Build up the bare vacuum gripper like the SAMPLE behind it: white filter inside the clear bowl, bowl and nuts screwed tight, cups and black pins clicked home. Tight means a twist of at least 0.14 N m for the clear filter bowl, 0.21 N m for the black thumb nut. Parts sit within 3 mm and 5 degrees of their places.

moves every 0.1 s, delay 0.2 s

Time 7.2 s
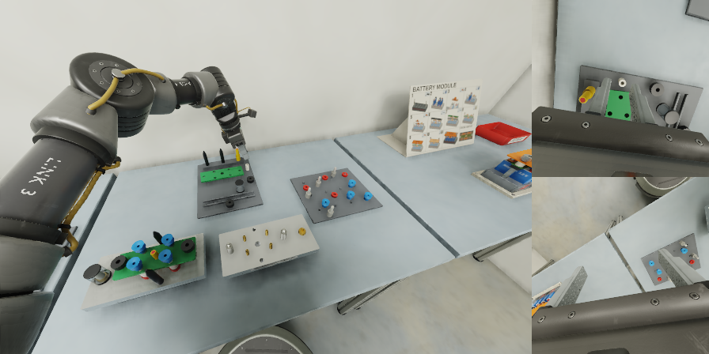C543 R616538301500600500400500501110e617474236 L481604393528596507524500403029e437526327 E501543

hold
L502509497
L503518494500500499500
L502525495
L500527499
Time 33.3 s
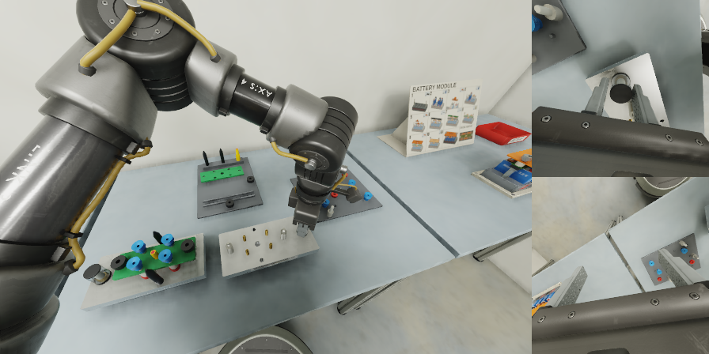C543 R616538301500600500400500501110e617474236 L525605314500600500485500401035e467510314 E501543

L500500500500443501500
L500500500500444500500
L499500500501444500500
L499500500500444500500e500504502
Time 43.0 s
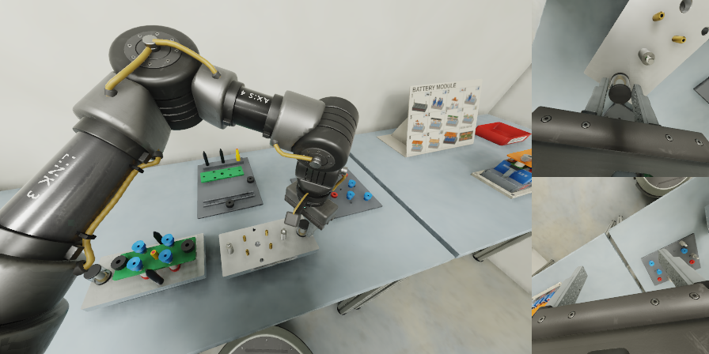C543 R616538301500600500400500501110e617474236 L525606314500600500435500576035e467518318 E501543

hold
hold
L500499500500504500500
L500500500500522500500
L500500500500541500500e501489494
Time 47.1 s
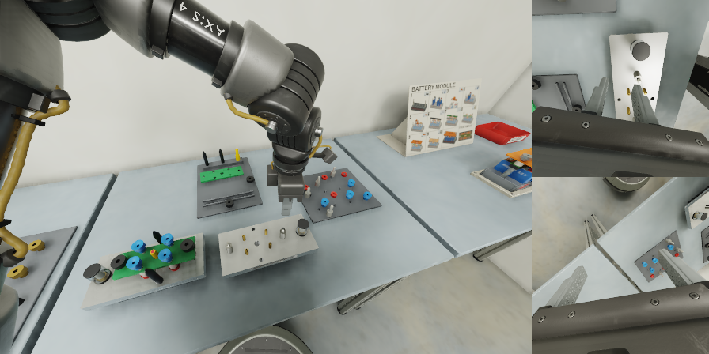C543 R623555286467593517406465506110e645505213 L507589323500600500502500400036e453488303 E501543

R472531509505491515500 L452491523500495501500
R466526515505488514500 L452491523500495501500
R460521520505487512500 L452491524500496500500
R455515522504486510500 L452491524500496500500e463502500
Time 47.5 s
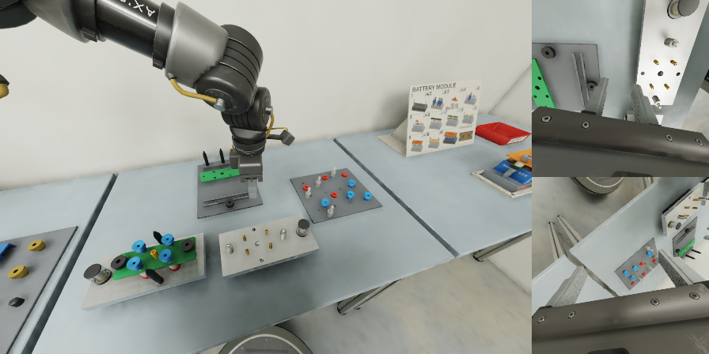C543 R612569290445581518417445491110e656530216 L487585333500600500509500400036e436486303 E501543

R454510521503485508500 L454492522500496501500e464507502
R465506516502488505500 L465494516500497501500e473508503
R479502510502493503500e502538545 L479496511500498501500e483506502
R486500506501495502500e499519529 L487497507e496503502
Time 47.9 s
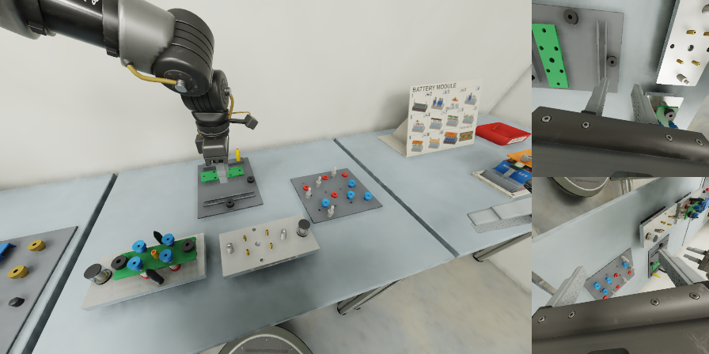C543 R595573298433574509427437473110e661547236 L469582341501600500514500401036e422488303 E501543

R486499504501495501500e498507522 L488497505501498500500e492502500
R484498506501495500500e497504523 L486496505501498500500e489503500
R483500507501495500500e497505523 L485498507500499500500e489505502
R481500508501494500500e495505527 L482498509500499500500e489505502
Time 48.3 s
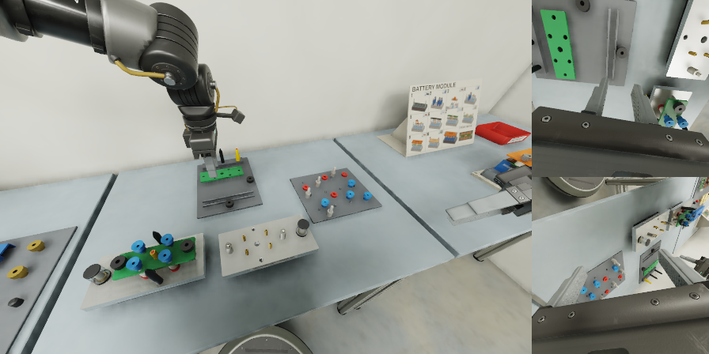C543 R588573301431572505431436466110e660553248 L463580344500600500517500401036e417490304 E501543

R470498511501489499500e490501545 L472495515500497500500e481508501
R457495514501485497500e482493562 L459491520500496500500e477509500
R449493516501484493500e474480569 L451491523500496500500
R448492514501485490500e467469566 L450493524500495500500
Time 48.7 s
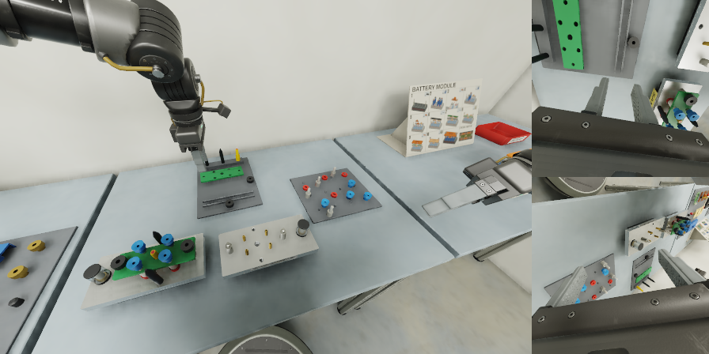C543 R575572305432574496435438455110e655553266 L451578350500600500520500402036e409493304 E501543

R454493511501488487500e465459556 L453494523500495500500
R462494510502490485500e461452547 L459497519500496501500
R469494509503493484500e458449538 L473507513e490512506
R474495509503495482500e457448529 L486516507500499501500e489517509
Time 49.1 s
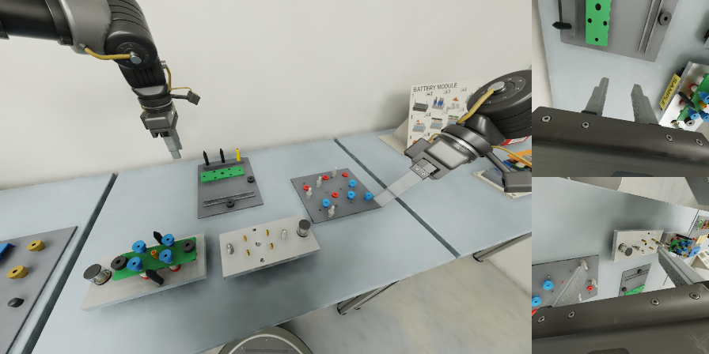C543 R556570310449585486435451442110e640536291 L432575359501600500526499404036e404494302 E501543

R480496511504498482500e457449520 L494513503500499500500
R485496511504500482500e457450512
R490495510506502482500e458451505
R494494510507503482500e459453500
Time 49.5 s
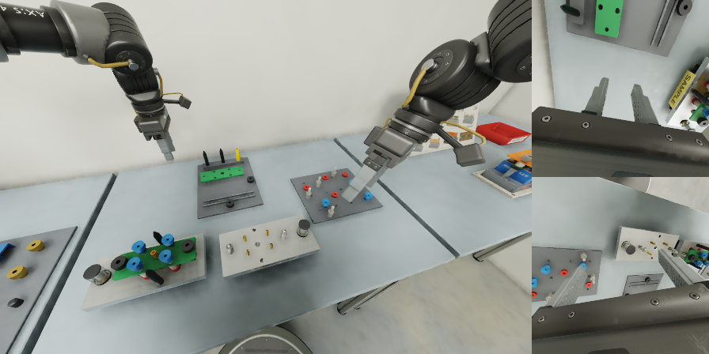C543 R547568315473596488427472437110e622515300 L428580361500600499528499404036e402499304 E501543

R498493512507504483500e460454494
R499495514507504485500e464460490
R499501516505502491500e474474493
R498510520e483489500
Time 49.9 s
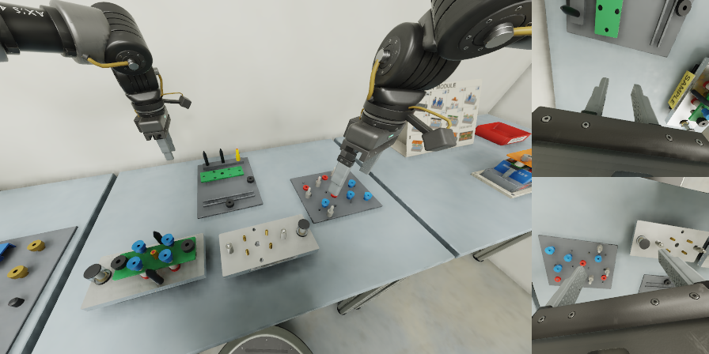C543 R545566320497600498420497440110e605496298 L428580361500600500528500404036e401499305 E501543

R497520528500500500500e483495505
R495527536e478496507
R493529541e476503513
R492530542501500500460e477513520
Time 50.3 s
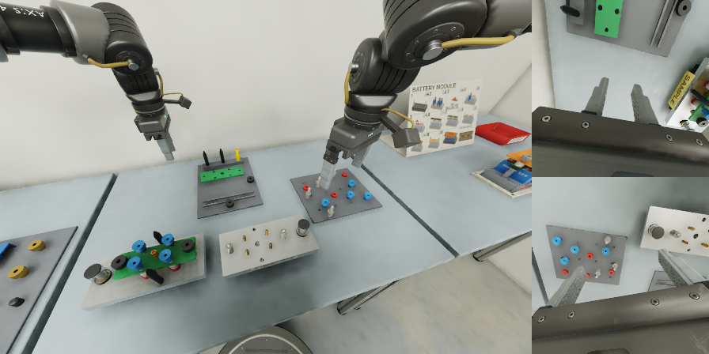C543 R544573331500600499420500440110e596492300 L428580361500600500528500404036e401499305 E501543

R492531541501500501460e479520524
R493532541500500501460
R494531541501500500460
R493532538501500500460
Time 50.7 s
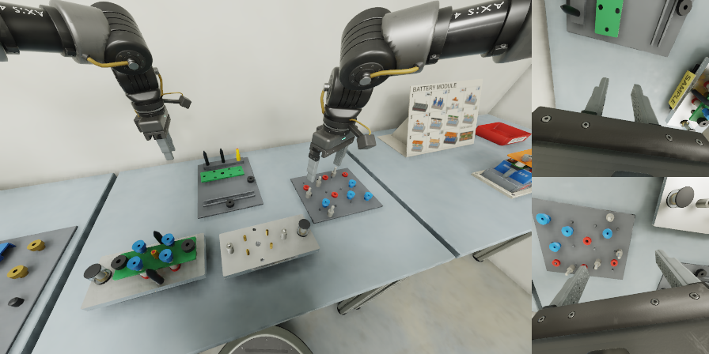C543 R541586349500600499420500440088e586499309 L428580361500600500528500404036e401499305 E501543

R493536532501500501465
R495539524
R497534514
R499526506e495515508
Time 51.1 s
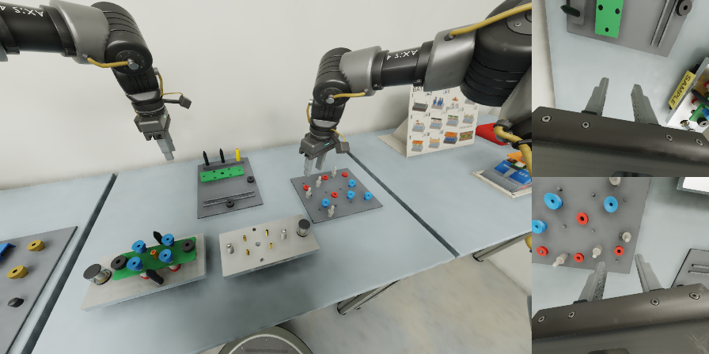C543 R539600363500600500420500440038e579511318 L428580361500600500528500404036e402499305 E501543

R499513501
R499505499500500500500
R499500499
hold
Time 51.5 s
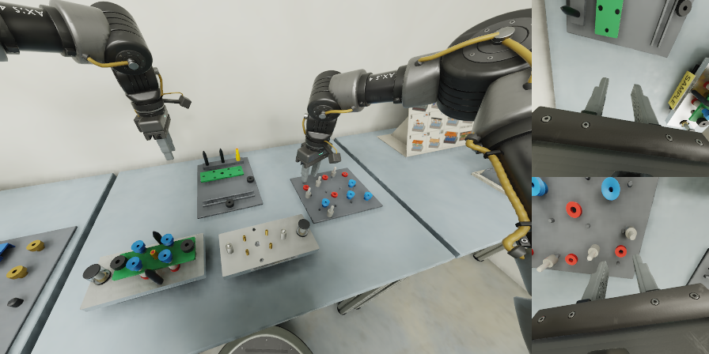C543 R538607364500600500420500440038e577515320 L428580361500600500528500404036e401499305 E501543

R500503500
R500515500
R500527500
R500530500
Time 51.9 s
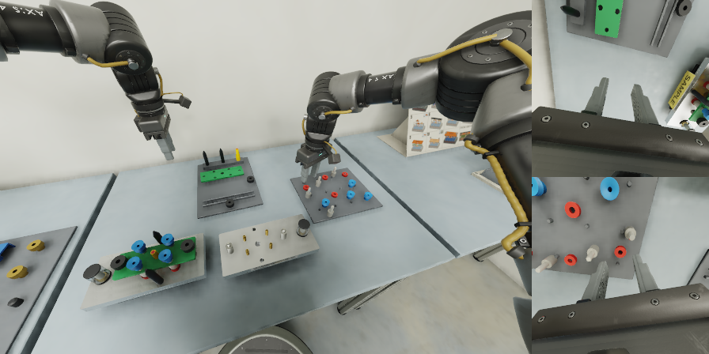C543 R538611365500600500420500440038e577517321 L428580361500600500528500404036e401499305 E501543

R501525500
R501514499
hold
hold
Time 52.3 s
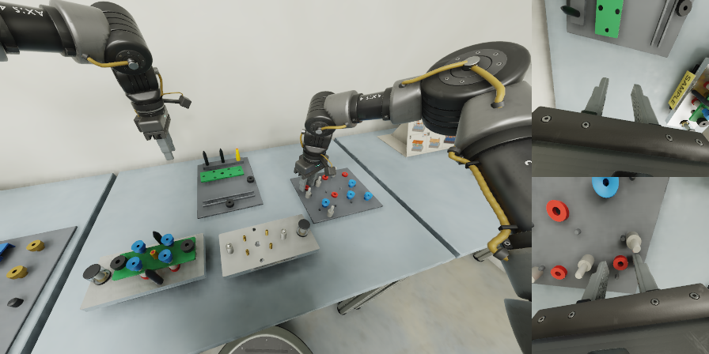C543 R538620364500600500420500440038e577524323 L428580361500600500528500404036e401499305 E501543

hold
R500500500500500500462
hold
R500500500
hold
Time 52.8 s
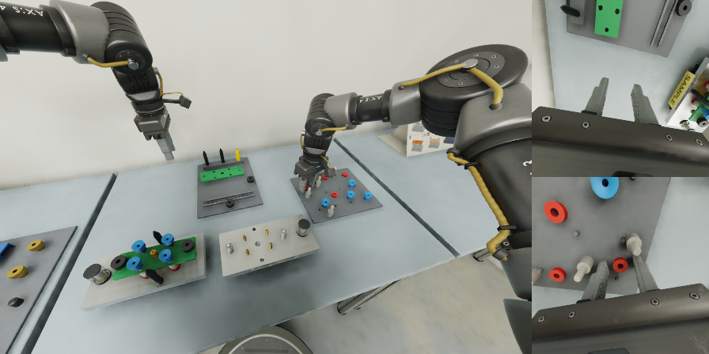C543 R538620364500600500420500440037e577524323 L428580361500600500528500404036e401499305 E501543

hold
hold
R500498500
R500492500
R499485499
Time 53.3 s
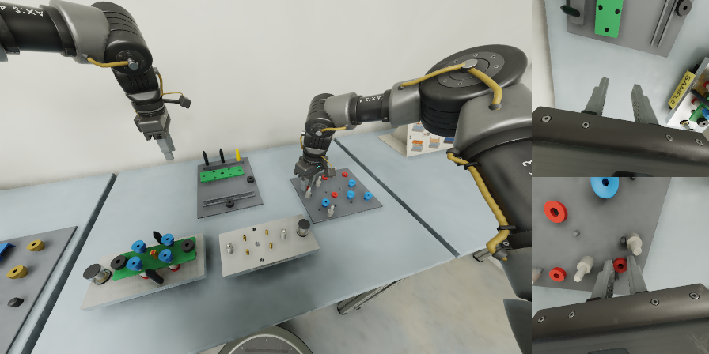C543 R538620364500600500420500440021e577523323 L428580361500600500528500404036e401499305 E501543

R495478496500498500500
R489474492500496500500
R475477482500493500500e488480493
R463483473500490500500e481482494
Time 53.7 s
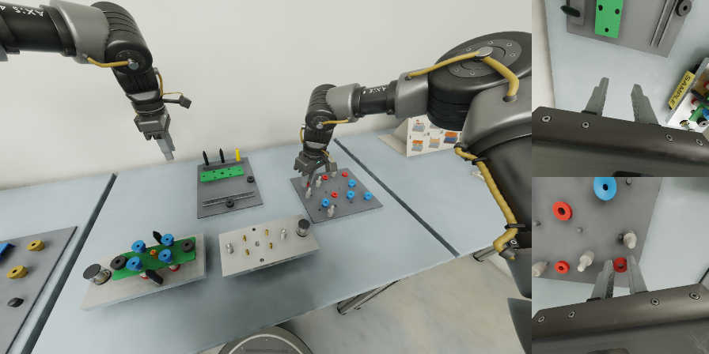C543 R534610362500600500422500437021e577518321 L428580361500600500528500404036e401499305 E501543

R458488469500489500500e478486496
R458489467500488500500
R460489464499488500500
R463490461499488500500
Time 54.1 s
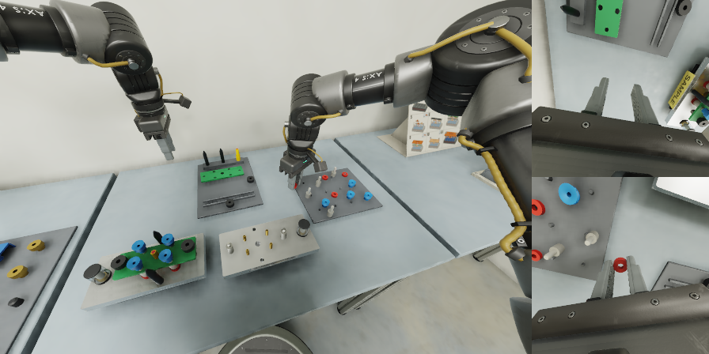C543 R517605348500600501434501425021e569512319 L428580361500600500528500404036e401499305 E501543

R466490458500488500500
R469490456500488500500e481486491
R474491454499488500500e483486491
R477491452499488500500e485488491
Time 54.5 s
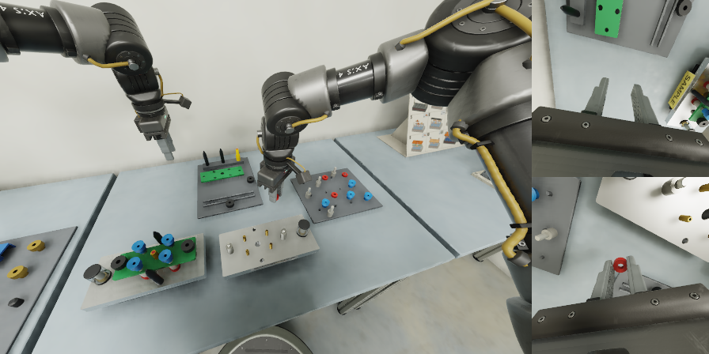C543 R505601333500600501446501416021e560507316 L428580361500600500528500404036e401499305 E501543

R479491451499489501500e484489491
R479492450499489500500
R479494451500488500500
R481499455500489500500
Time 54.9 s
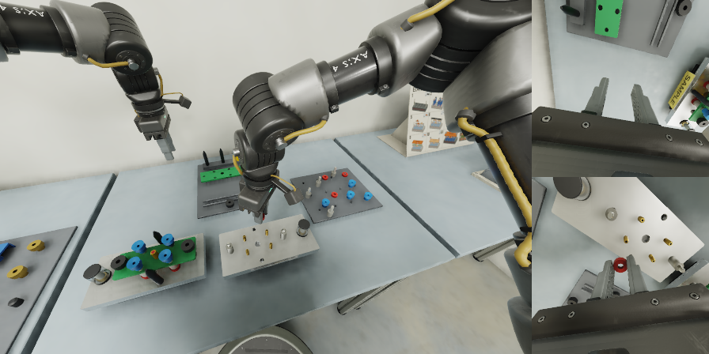C543 R495598312500600500461500408021e552502312 L428580361500600500528500404036e401499305 E501543

R488509470499492500500
R494516485499496500500
R498512495
hold
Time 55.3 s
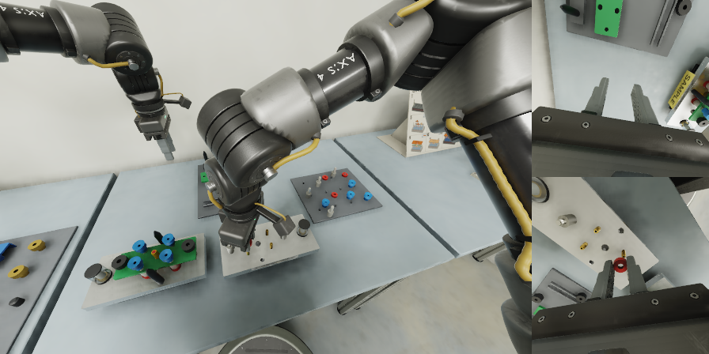C543 R490601299500600500472500404021e544503311 L428580361500600500528500404036e401499305 E501543

hold
hold
hold
R501504500
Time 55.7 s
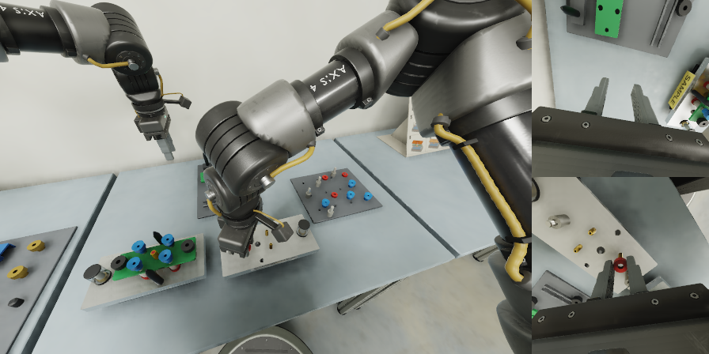C543 R490602298500600500472500404021e544503311 L428580361500600500528500404036e401499305 E501543

R501508500
R501510500
R500511500
R500514500e496507503
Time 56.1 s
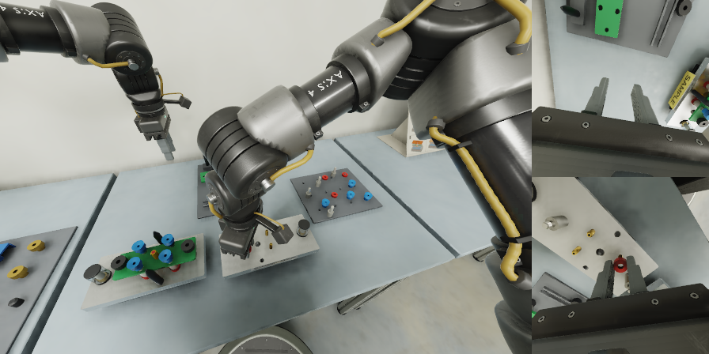C543 R490604298500600500472500404021e543505312 L428580361500600500528500404036e401499305 E501543

R500515500
R500510500
R500503499500499501500
hold
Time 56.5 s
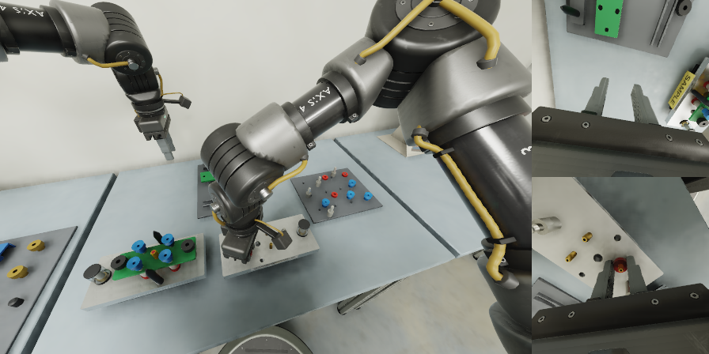C543 R490610298500600500472500404021e541508313 L428580361500600500528500404036e401499305 E501543

R500500500500500500500
hold
R500500500
R500500500500500500510
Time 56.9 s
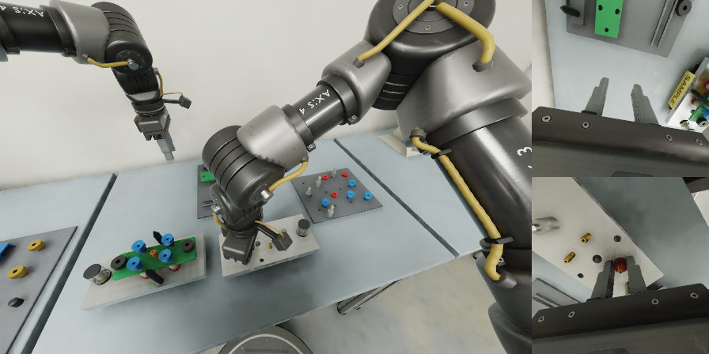C543 R490610298500600500473500404021e541508313 L428580361500600500528500404036e401499305 E501543

R500500500500500500508
hold
hold
R500499500
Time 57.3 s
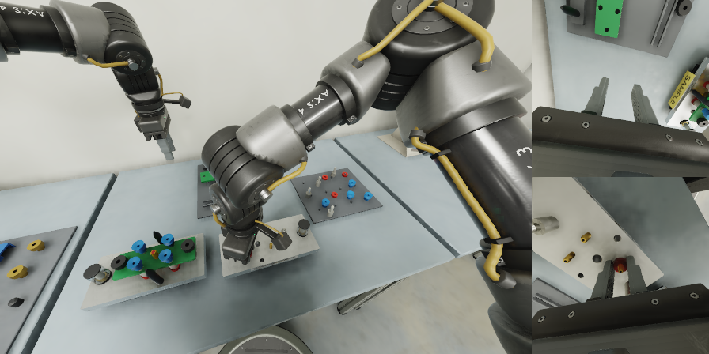C543 R490610298500600500473500404028e541508313 L428580361500600500528500404036e401499305 E501543

R500494500
R501488500
R503482503
R508478509
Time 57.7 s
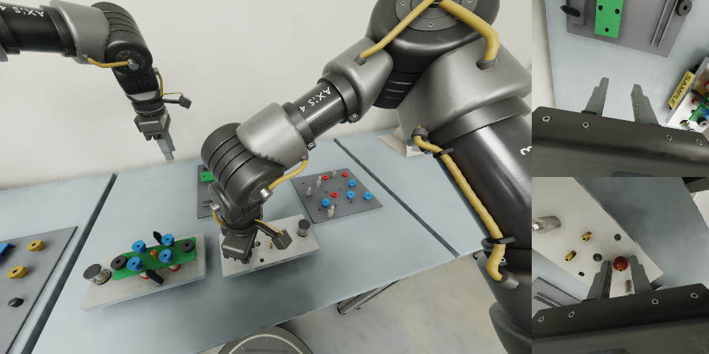C543 R490607298500600500473500404029e542507313 L428580361500600500528500404036e401499305 E501543

R518484522
R527492534
R532498541e535499505
R533500543e534500504
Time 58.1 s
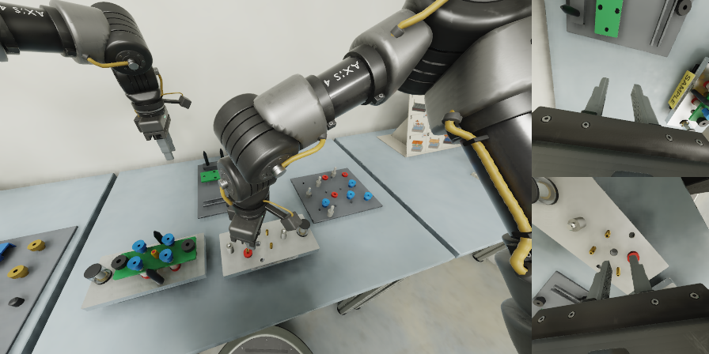C543 R498601309500600500473500404029e553503313 L428580361500600500528500404036e401499305 E501543

R534500542e533501503
R535500541500500500510
R536500539
R539500538
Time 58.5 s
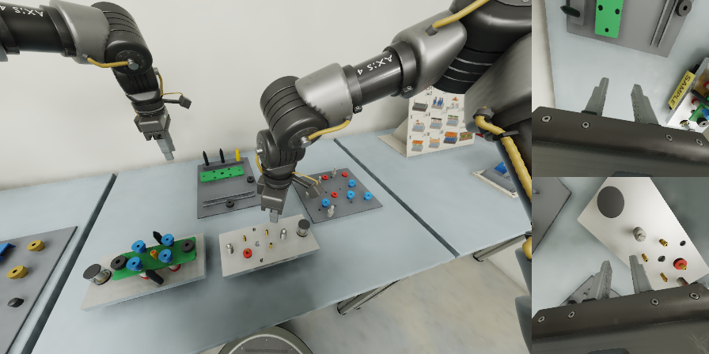C543 R511601325500600499473499404029e567504315 L428580361500600500528500404036e401499305 E501543

R541500535
R543500531e528501497
R545500528e528500495
R547500525e529501494
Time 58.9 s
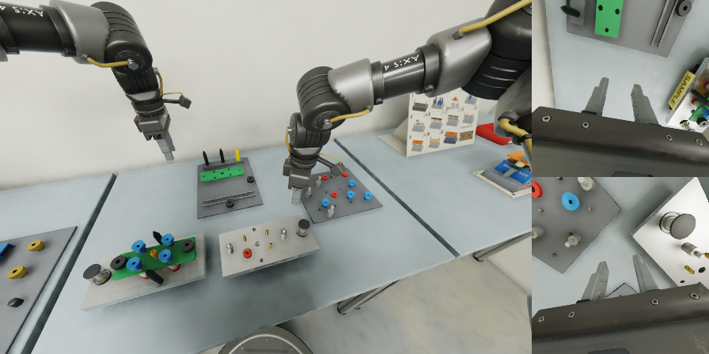C543 R528601340500600499473499404039e580505314 L428580361500600500528500404036e401499305 E501543

R548500523e529502494
R549500521e529504494
R548503520e530512497
R544507518e527516499
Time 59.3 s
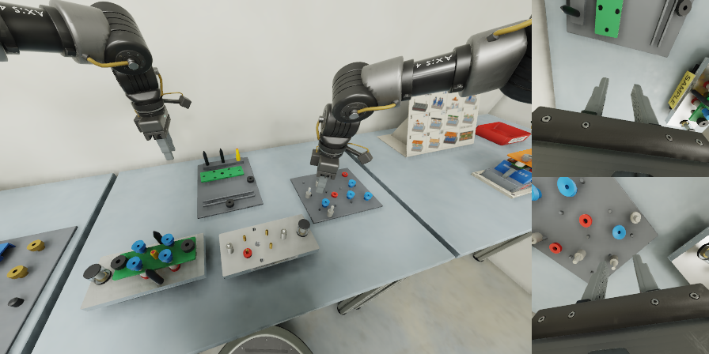C543 R551601351499600500473499404039e592507312 L428580361500600500528500404036e401499305 E501543

R530514513
R516518506
R505513502
hold
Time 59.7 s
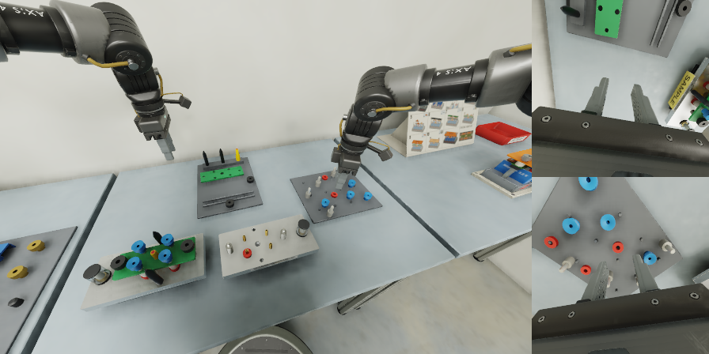C543 R561606356499600499473499404039e600513312 L428580361500600500528500404036e401499305 E501543

hold
hold
R500514500
R499527501
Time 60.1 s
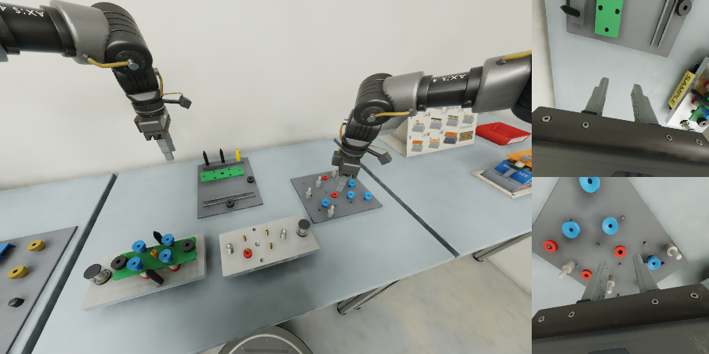C543 R562607356500600500473500404039e600514313 L428580361500600500528500404036e401499305 E501543

R500531500
R500526500e504522507
R500514500e503516505
R500504500
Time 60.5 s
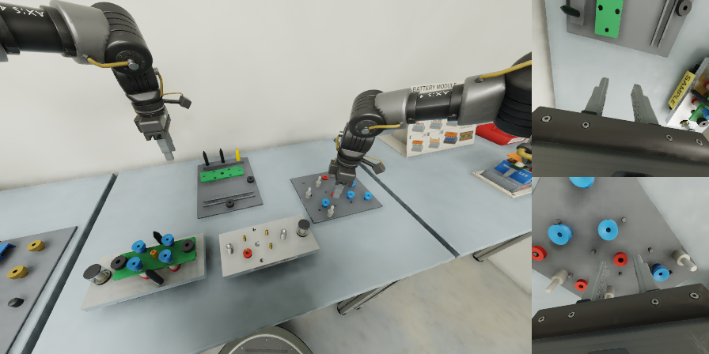C543 R562619356500600500473500404039e601522316 L428580361500600500528500404036e401499305 E501543

hold
R500500499
R500500500501500500462
R500500500
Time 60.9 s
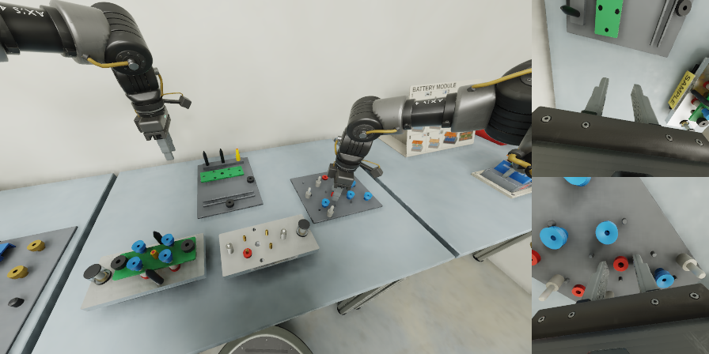C543 R562620356500600500473500404039e602524317 L428580361500600500528500404036e401499305 E501543

R500500500500500500500
hold
hold
hold
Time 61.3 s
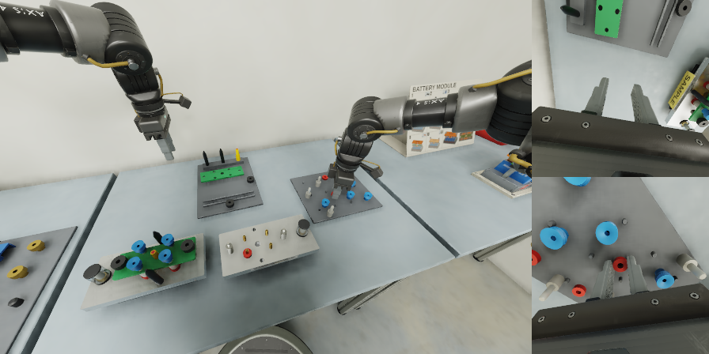C543 R562620356500600500473500404021e602524317 L428580361500600500528500404036e401499305 E501543

R500498499
R500493499
R499485500
R498477499
R496470496
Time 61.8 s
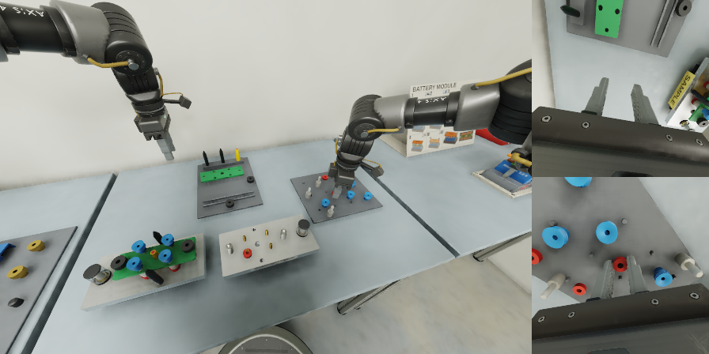C543 R562617356500600500473500404021e602522316 L428580361500600500528500404036e401499305 E501543

R487465487500499500500
R477464478
R468473470499498499500e488478494
R463483466499497499500e483482497
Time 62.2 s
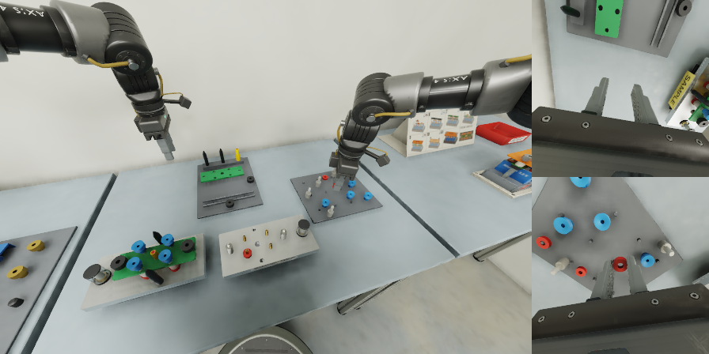C543 R555602349500600501474501403021e601513312 L428580361500600500528500404036e401499305 E501543

R460490463499497500500e482487500
R459493463499498501500e480490502
R459494462499498501500
R459493462500497500500
